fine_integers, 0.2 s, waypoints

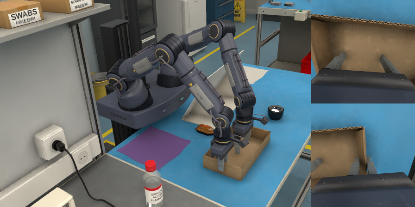R 539 -182 35, 0 1 -100, 5 -100 -1, 20. L 529 17 15, 0 0 -100, 5 -100 0, 99. Base. Camera 1031 -1103 880, -59 66 -47, 77 63 -8
53931,-18241,3549,-31328,-776,-74,1993,52872,1696,1474,31403,760,36,9944,0,0,0

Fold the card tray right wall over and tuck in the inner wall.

53888,-18161,3036,-31336,-780,-61,1660,52613,1733,195,31371,756,-81,9943,-3,-5,-2
